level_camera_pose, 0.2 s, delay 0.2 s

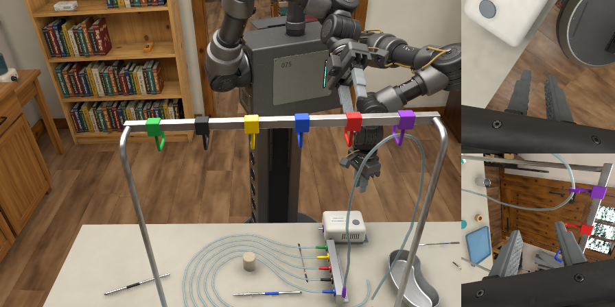R 232 420 750, -3 40 -92, 30 -87 -39, 44. L 363 876 1005, 0 100 -1, -33 1 94, 20. Base. Camera 1013, -4 58 81, 100 7 0
R558605438497540408530413461044 L591719501500600499467501594020 B500500500

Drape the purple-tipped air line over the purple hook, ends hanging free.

done
